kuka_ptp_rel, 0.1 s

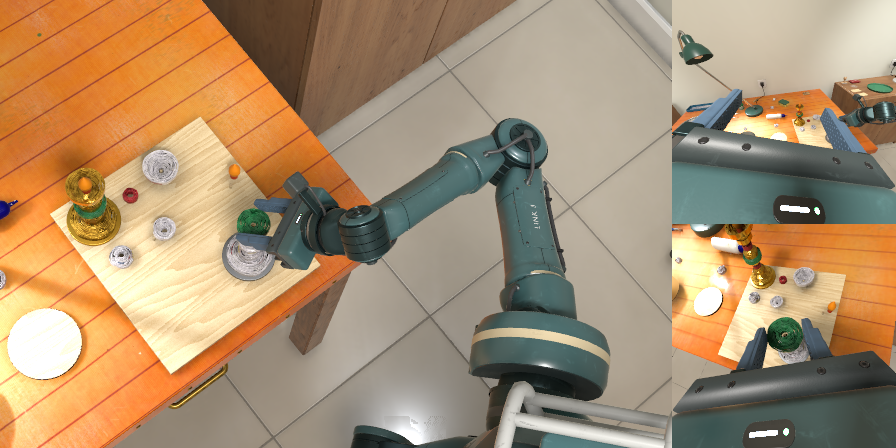R joints 34 75 -23 134 -132 84 60, 460 -352 164, 72 -17 -68, -23 -97 -1, 48. L joints 82 36 -24 120 -109 71 11, 435 83 493, 67 -74 -7, -73 -62 -29, 110. Torso joints 253. Base. Camera 410 213 1687, -4 -36 -93, -97 -19 12

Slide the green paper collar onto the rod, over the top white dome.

R: PTP_REL {A1 -1.91, A2 0.33, A3 -0.53, A4 0.07, A5 -1.69, A6 -1.63, A7 0.90}
R: GRIP(43.4)
